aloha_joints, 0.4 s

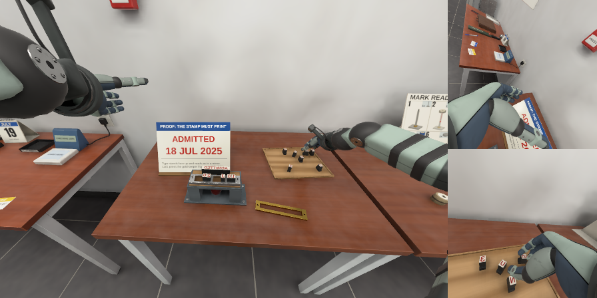R joints 140 54 34 85 40 2 -3, 630 -418 77, 41 36 -84, 68 -73 2, 14, tips 13 21 105, 13 58 105, 5 36 62, -8 34 55. L joints 170 31 69 109 81 -6 93, 478 159 380, 86 -46 -22, -34 -84 42, 81, tips 13 10 103, 18 -89 104, 3 -89 105, -11 -90 102. Torso joints 528. Base. Camera 140 -9 475, 79 -8 -61, -10 -100 0
[2.965, 0.541, 1.196, 1.901, 1.410, -0.108, 1.621, 1.00, 0.013, 0.010, 0.103, 0.018, -0.089, 0.104, 0.003, -0.089, 0.105, -0.011, -0.090, 0.102, 2.436, 0.943, 0.596, 1.482, 0.698, 0.043, -0.055, 0.17, 0.013, 0.021, 0.105, 0.013, 0.058, 0.105, 0.005, 0.036, 0.062, -0.008, 0.034, 0.055, 0.528, 0.000, 0.000, 0.000]

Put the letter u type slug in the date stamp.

[2.965, 0.541, 1.196, 1.901, 1.410, -0.108, 1.621, 1.00, 0.013, 0.010, 0.103, 0.018, -0.089, 0.104, 0.003, -0.089, 0.105, -0.011, -0.090, 0.102, 2.406, 0.927, 0.597, 1.459, 0.694, 0.035, -0.034, 0.17, 0.012, 0.020, 0.105, 0.012, 0.058, 0.105, 0.005, 0.036, 0.062, -0.008, 0.034, 0.055, 0.529, 0.000, 0.000, 0.000]
